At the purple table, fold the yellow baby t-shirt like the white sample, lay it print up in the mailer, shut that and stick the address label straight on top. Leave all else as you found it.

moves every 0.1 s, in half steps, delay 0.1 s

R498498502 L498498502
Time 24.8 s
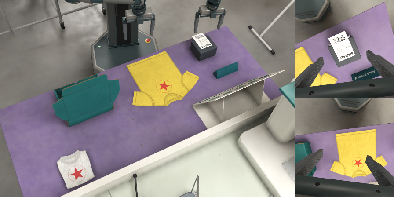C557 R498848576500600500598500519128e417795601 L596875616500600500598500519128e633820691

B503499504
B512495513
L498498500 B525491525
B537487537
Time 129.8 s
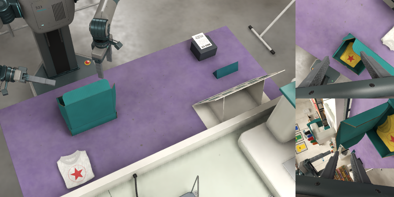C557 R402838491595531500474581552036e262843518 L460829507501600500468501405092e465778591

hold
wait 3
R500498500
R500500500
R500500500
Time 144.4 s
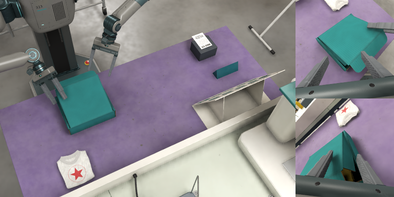C557 R398890500550563440422563501070e286838508 L447868531471585457405477520096e514799630

L482498502510538488500
L482500500510538488500
L480502500510538486500
L478506499510540486500
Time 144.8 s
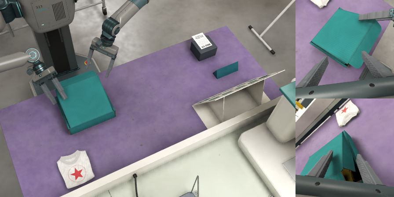C557 R398891500550563440422563501070e286838508 L444868531468590469410482540100e511799623

L476508499510540486503
L474510497510540486500
L474512495510540488500
L472516495510540488500
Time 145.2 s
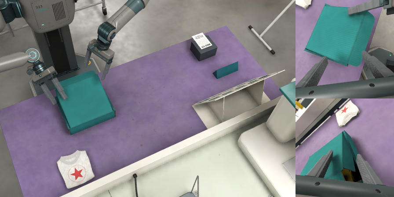C557 R398891500550563440422563501070e286838508 L440869530470594481421487559103e506800614

L474518495508538488500e461504441
L476518495508536488500
L478518495508532488503
L482518496506526490500
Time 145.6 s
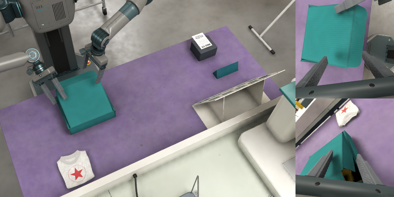C557 R397891500550563440422563501070e286838508 L436872529474596493435488575103e500800604

L486520498506522492500
L490522500504518494500
L494524500504516496500
L496528500502514496500
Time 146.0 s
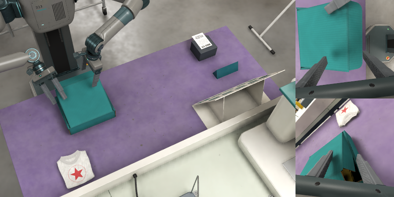C557 R397891500550563440422563501070e286838508 L433876528479598500447488584106e495802598

L498530500502512496500
L498530500502510496500
L498528502502508496500
L498522502502506498500
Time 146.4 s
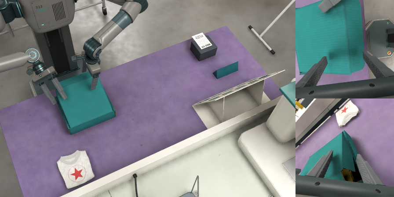C557 R397891500550563440422563501070e286838508 L432881528481598503453488587106e494804595

L498516502500504498500
hold
hold
hold
